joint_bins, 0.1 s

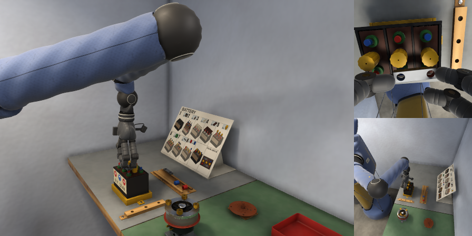R joints 120 51 -120 130 -74 15 -81, 569 -277 141, -8 2 -100, -41 -91 2, 46, tips 0 -36 160, 15 40 163, -15 25 157. Torso joints 683. Base. Camera -54 -1042 558, 76 61 -23, 63 -78 1

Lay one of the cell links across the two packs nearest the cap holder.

128 128 128 128 128 127 128 52 128 128 128 128 128 128 128 128 128 128 128 128 128
